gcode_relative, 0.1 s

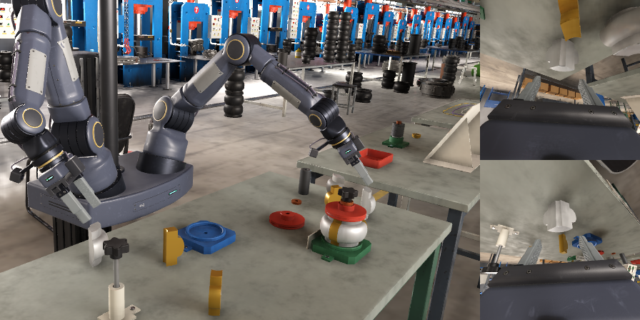R 292 -373 128, 48 32 -82, -55 84 0, 76. L 703 289 128, 57 28 -78, -44 90 0, 76. Base. Camera 1063 -1055 554, -48 83 -29, 85 52 6

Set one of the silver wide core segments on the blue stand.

G4 P0
